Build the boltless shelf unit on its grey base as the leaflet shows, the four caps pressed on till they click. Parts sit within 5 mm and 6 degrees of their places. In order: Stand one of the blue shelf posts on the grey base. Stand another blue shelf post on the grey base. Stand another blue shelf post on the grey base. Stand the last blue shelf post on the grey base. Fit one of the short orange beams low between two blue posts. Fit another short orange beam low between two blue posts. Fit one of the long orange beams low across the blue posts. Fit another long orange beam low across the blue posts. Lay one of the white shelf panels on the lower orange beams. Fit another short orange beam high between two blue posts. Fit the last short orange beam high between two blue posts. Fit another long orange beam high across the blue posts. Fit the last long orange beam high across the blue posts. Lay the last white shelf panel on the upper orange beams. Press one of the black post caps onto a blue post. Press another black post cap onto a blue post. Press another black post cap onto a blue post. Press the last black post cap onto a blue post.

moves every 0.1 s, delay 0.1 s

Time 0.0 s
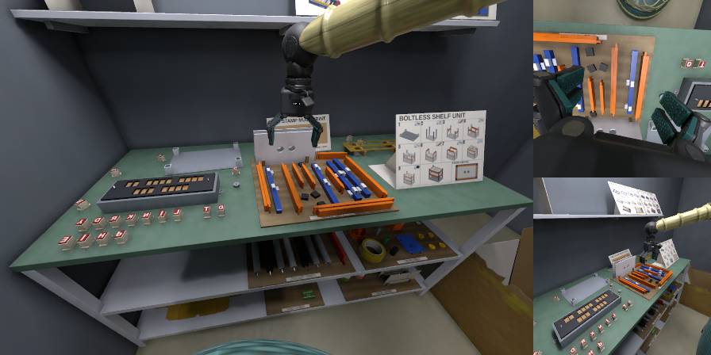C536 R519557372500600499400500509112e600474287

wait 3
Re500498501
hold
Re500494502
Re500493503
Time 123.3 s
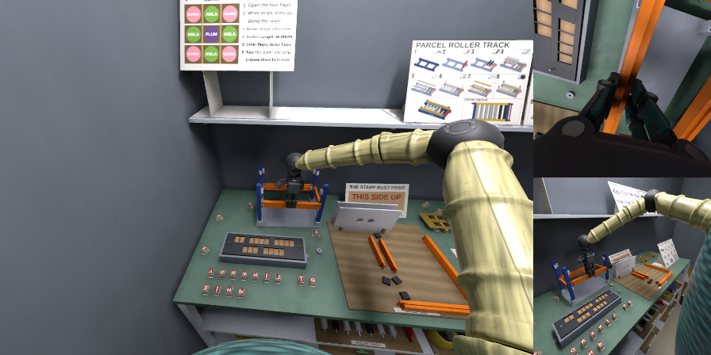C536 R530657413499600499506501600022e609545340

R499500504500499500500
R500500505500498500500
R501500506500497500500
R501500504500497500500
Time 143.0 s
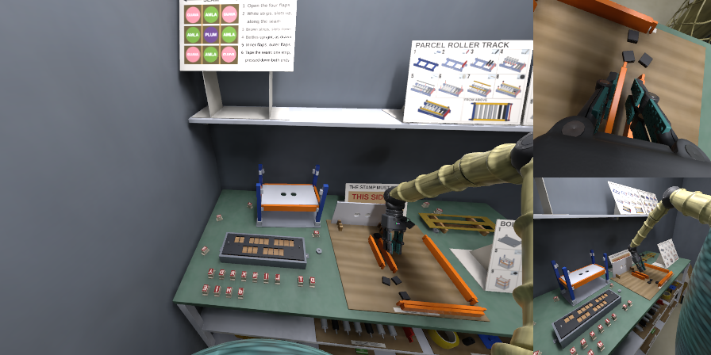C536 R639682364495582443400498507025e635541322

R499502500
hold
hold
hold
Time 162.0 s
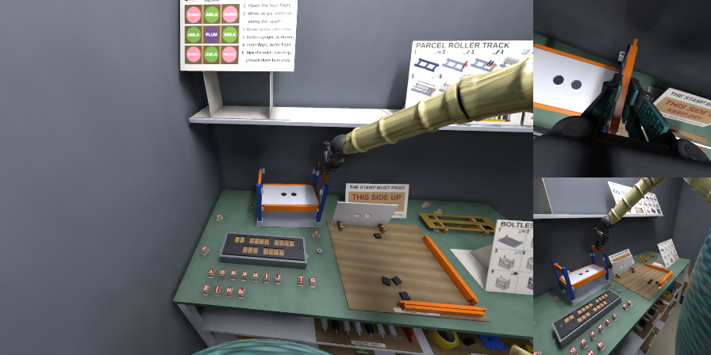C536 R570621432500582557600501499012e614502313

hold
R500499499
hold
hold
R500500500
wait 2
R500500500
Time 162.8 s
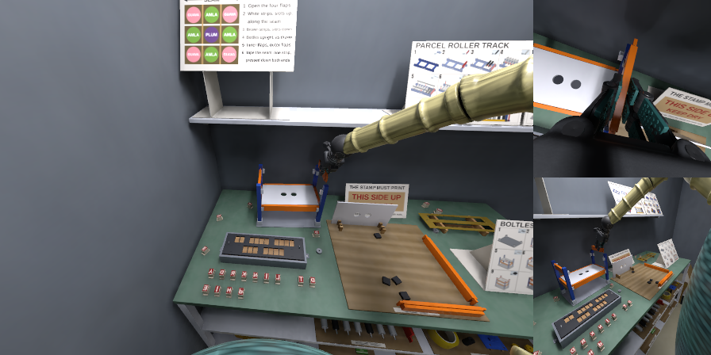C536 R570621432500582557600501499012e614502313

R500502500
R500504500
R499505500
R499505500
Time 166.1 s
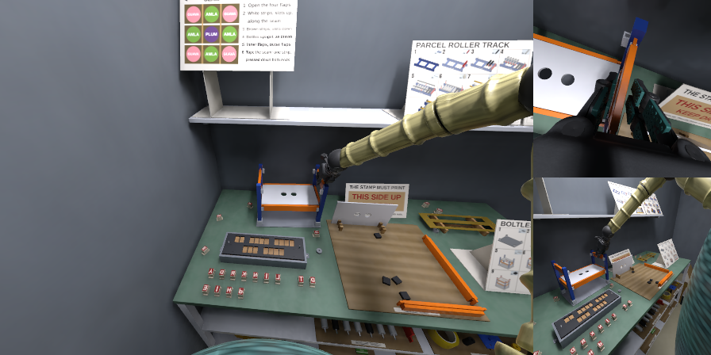C536 R570636432500582557600501499026e611508319

hold
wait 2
R500488497
R501475493e505486486
R505463486500504502500e512480476
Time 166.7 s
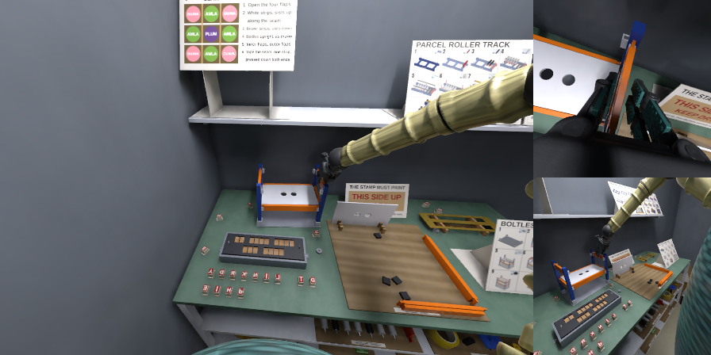C536 R570632431500582557600501499026e611507318

R513461480499509505504e518480470
R529476475497518510500e526487468
R544497471495527516507e533498471
R552514469493532518500e534505475
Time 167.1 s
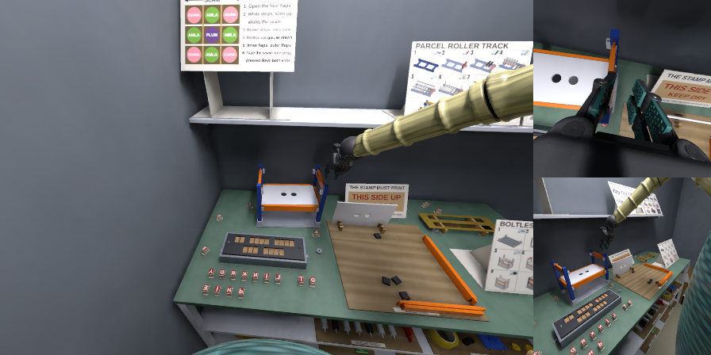C536 R580620423502584555597511479032e619499307

R553518469492534517503e532508478
R551521469492534515500e529511481
R550522470492534514500
R551524470490535513500
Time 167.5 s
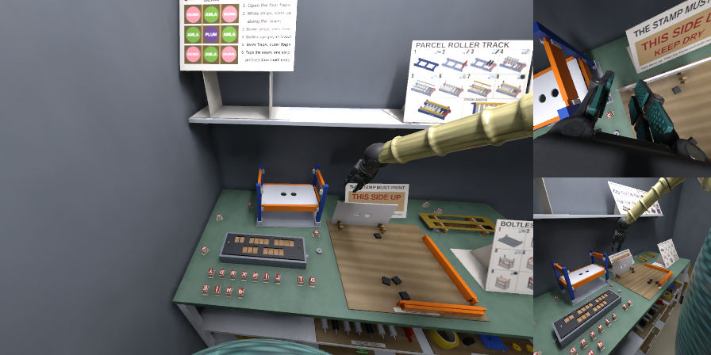C536 R601628409505590544570528435036e633502297

R552525470489535512500
R551527471489535510500e519514492
R551528471488535508500e516515496
R550528471486535505500e509514503
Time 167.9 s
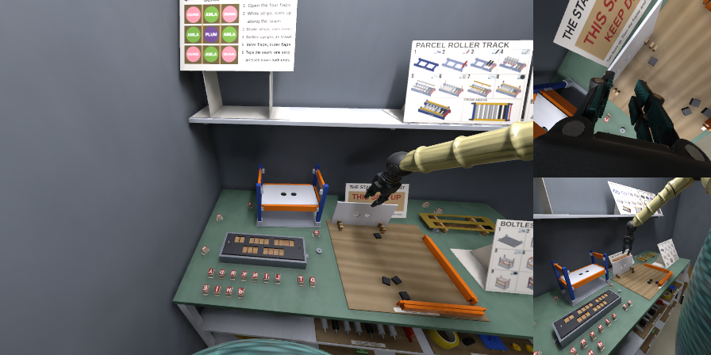C536 R623639397507596526524524406036e642508291

R550528471484536502500e503513510
R549527472483535499500e499514516
R549528472482534498500
R549527472481534496500
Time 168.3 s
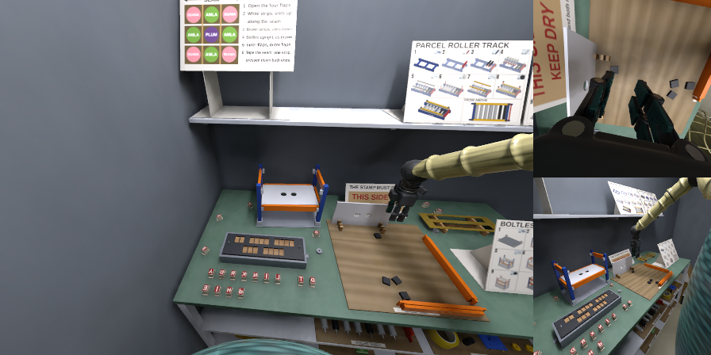C536 R645651385511599498473501404036e645514293

R548526474481533494500
R547524475481532492500
R546523474481532490500e492533533
R546522474480531488500e492539533
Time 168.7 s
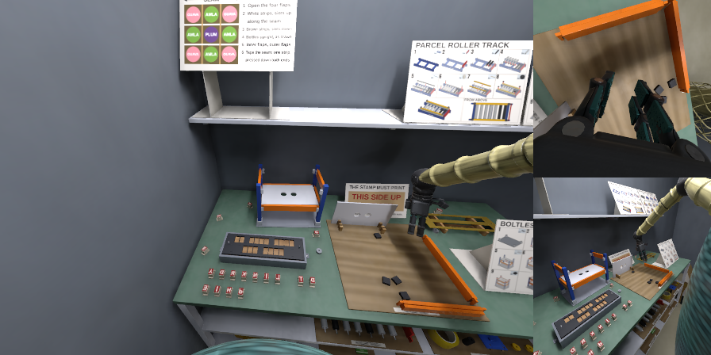C536 R665662373510594466430482431036e643524304

R546521475480530487500e493546533
R545519476479529486500e493553532
R543517477479527485500e494559529
R538515479480524486500
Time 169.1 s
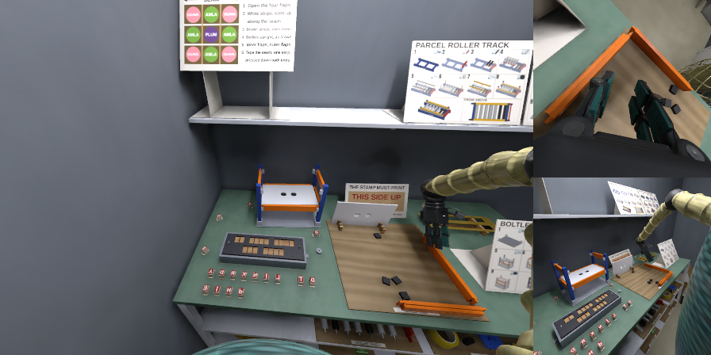C536 R685670363503577437405482474036e641543317

R534514481482521487500
R527517485485517489500
R517526490490511493500
R508528494494505496500
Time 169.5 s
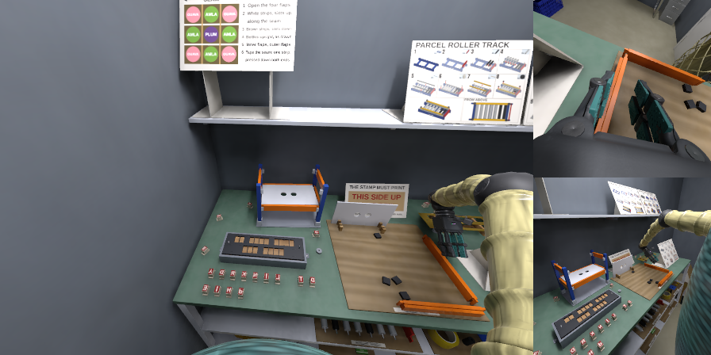C536 R698677356493560420400496506036e640569325

R503518497
R500506499
R499500500
hold
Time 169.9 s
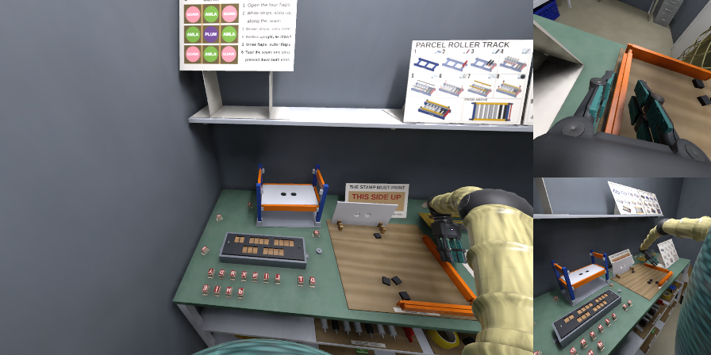C536 R700684355493557418400498508036e639582326

R499500500
hold
hold
hold
hold
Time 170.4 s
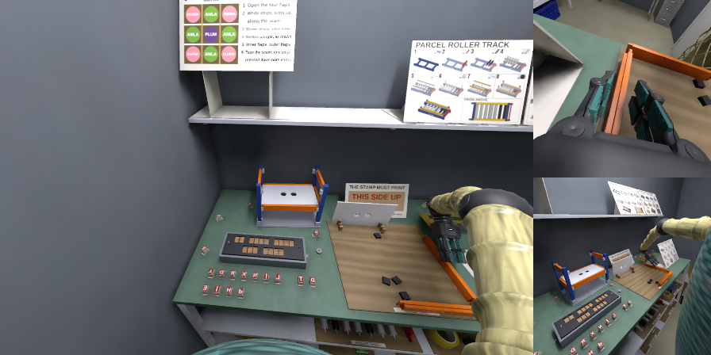C536 R700684355493557418400499508036e639582326

hold
R499499500
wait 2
R498507500
R498515500
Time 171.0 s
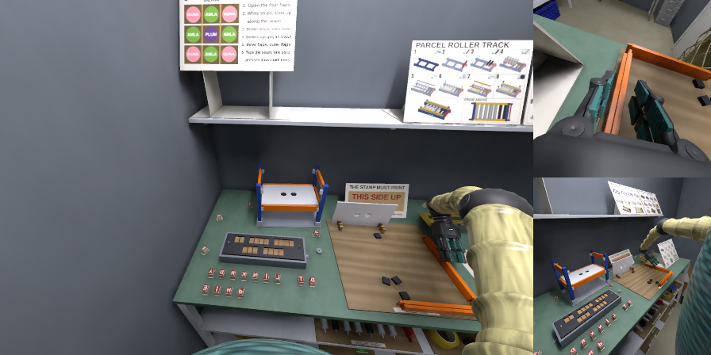C536 R700684355493557418400499508036e639582326

R499519500
R500517500
R499511499
R499502499500500499500
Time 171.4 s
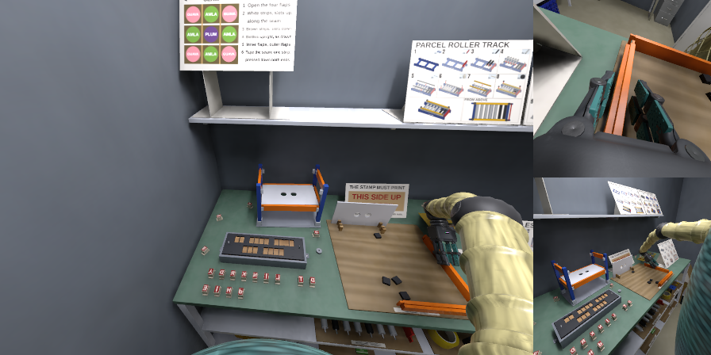C536 R699691355493557418400498508036e638590326

R499498500
R499499500500500500473
hold
hold
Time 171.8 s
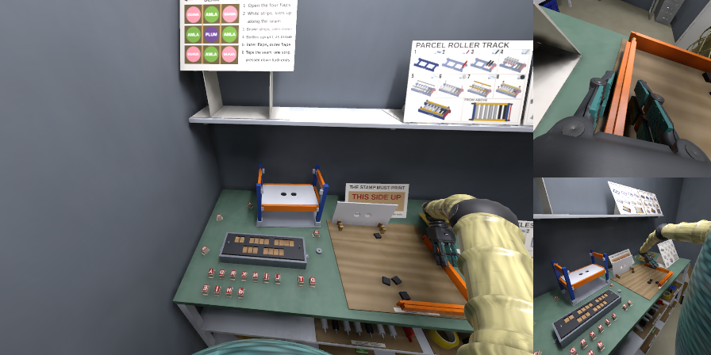C536 R700692355493557418400499508032e638591327

hold
hold
hold
R499488500
R499475500
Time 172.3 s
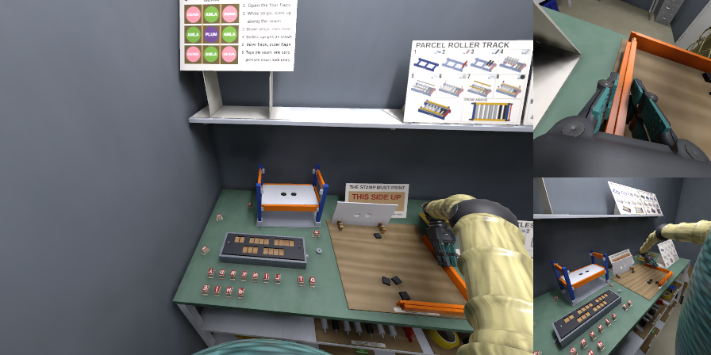C536 R699692355493557418400499508022e638591327

R497461500501501498500
R492454500502503496500
R482456503505507491500
R473463504507511486500
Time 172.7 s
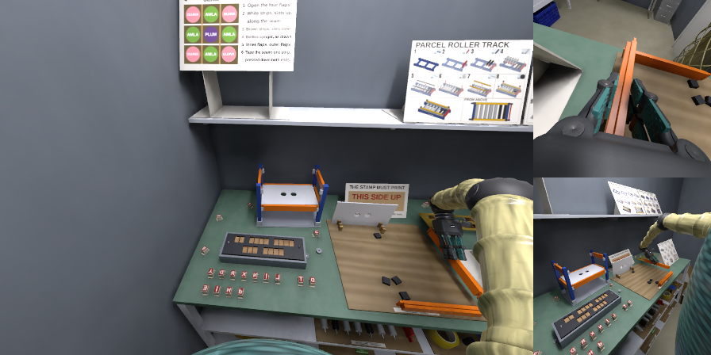C536 R697676355493560420401503511022e639574326

R463468506509515481500
R455473507512518477500
R448475509515521475500
R444474509516522476500
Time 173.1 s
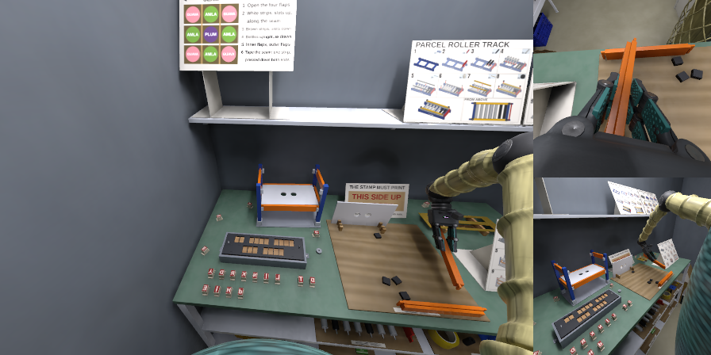C536 R681665357496573432411528535022e633544325

R440474510517524477500
R437474511517526479500
R436475512517527482500
R435475513517527485500
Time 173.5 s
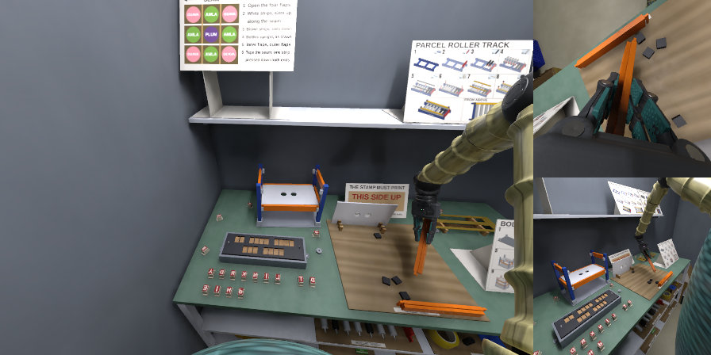C536 R656655362502588452442540571022e614516323

R435477513517528489500
R435478514517528493500
R435480514517528497500
R434481515517528500500
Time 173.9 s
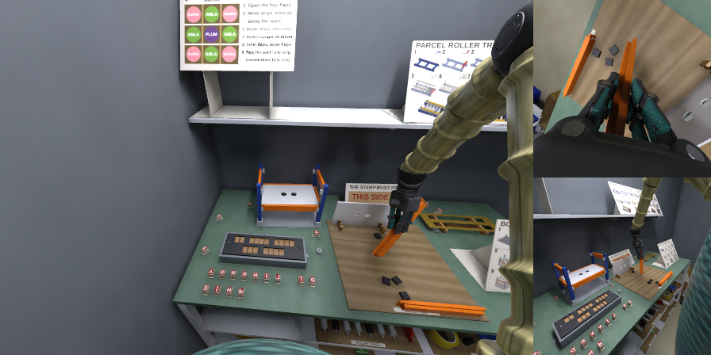C536 R629645367502597475483525595022e592496319

R433482516517529504500e480471476
R433482516517528508500e494474473
R434484516517527512500e508478472
R434485518518526515500e525483471
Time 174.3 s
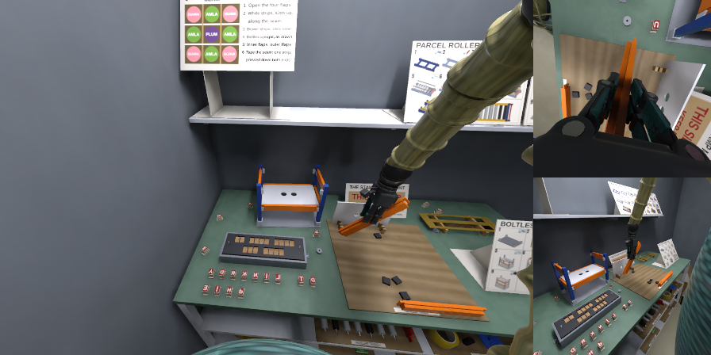C536 R601638374491600502524501597022e581483310

R438487518518524517500e543491471
R445488516517520518500
R451490513515516517500
R457492513514513516500
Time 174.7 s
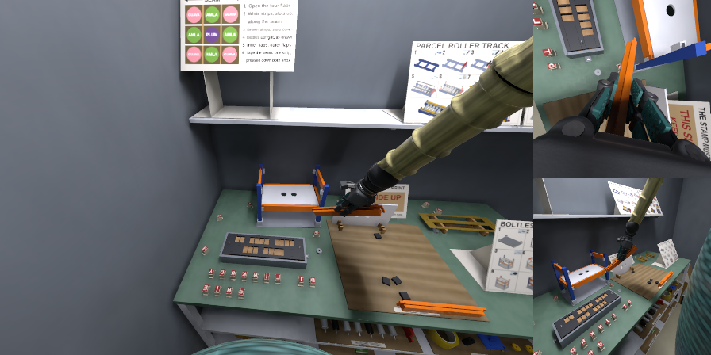C536 R575633381474591532557488581022e595479298

R463493513513510515500
R466493513513509514500
R467493513513508514500e575558495
R465494516514506514500e568568502
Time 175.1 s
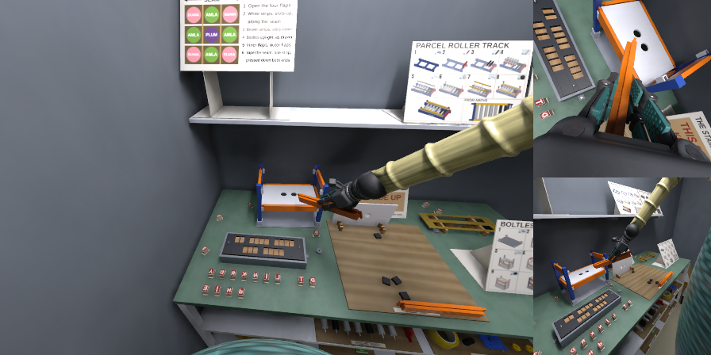C536 R559631386465578552572487569022e624492293

R464493520516505515500e559575508
R465493521517504515500e547575513
R467492523515502515500e536572515
R471493525513499513500e527568515
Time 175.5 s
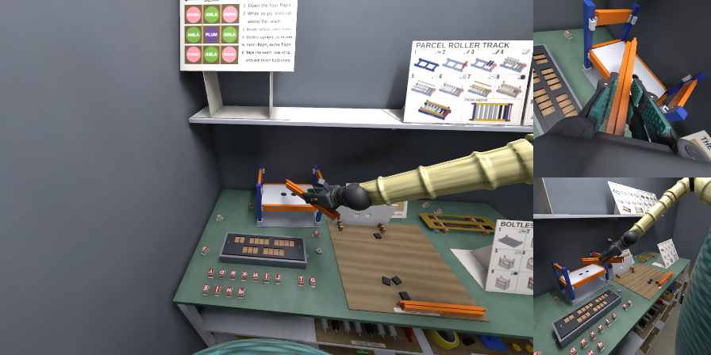C536 R544628394456557569579488560022e646519297

R474494527512497511500
R475494528511496510500
R478495532508491509500
R481495538506486507500
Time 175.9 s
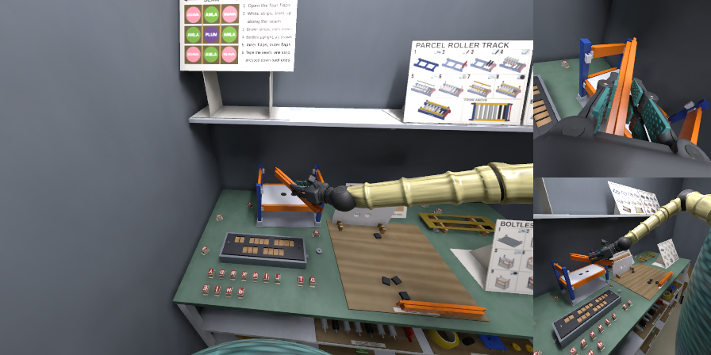C536 R532626405445538574578492562022e653543305

R485496541504483504500
R491498543501480501500
R497498544498477497500
R502499543496475494500
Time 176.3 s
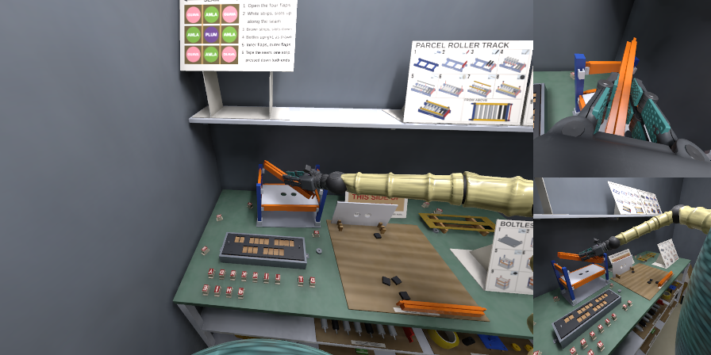C536 R526624422425534557559493581022e653563311

R507500542494474492500e468504533
R510501540493474490500e455488540
R510499539494476489500e446483543
R509500537495479489500
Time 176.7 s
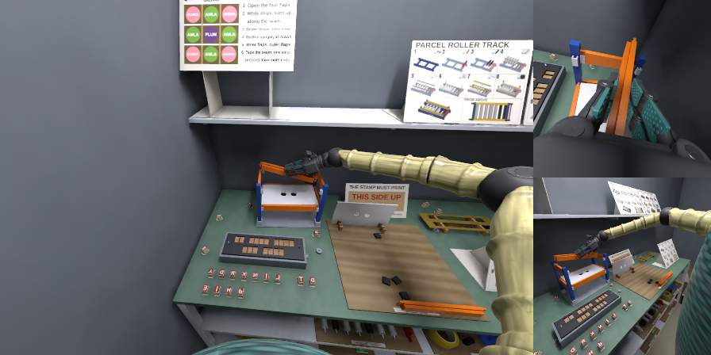C536 R529624439414547521522497597022e639566325

R509503534496483490500
R506506527498491494500
R503506519
R502504509
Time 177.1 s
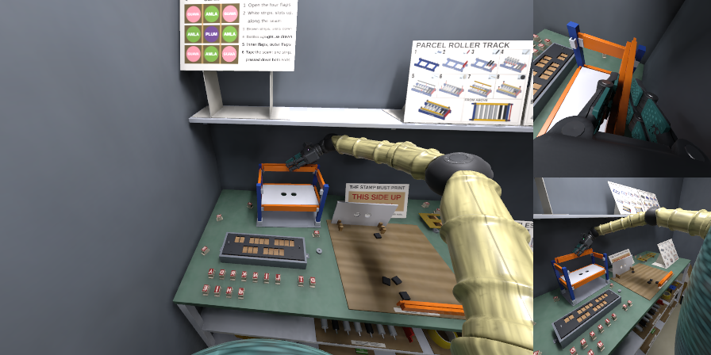C536 R532626452418557501502500600022e618565340

R502501503500500500500
hold
hold
R499499500
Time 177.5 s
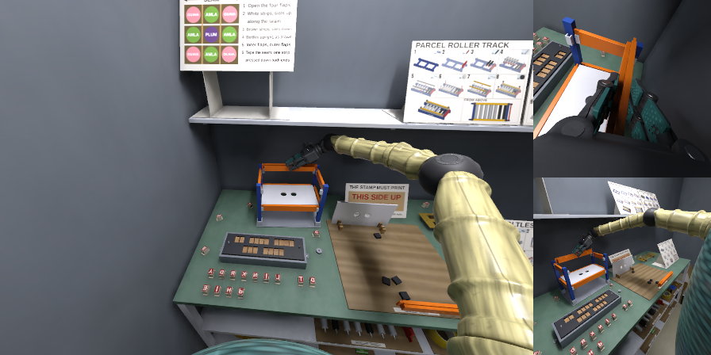C536 R532627454418557501502500600022e615566342

hold
hold
hold
hold
hold
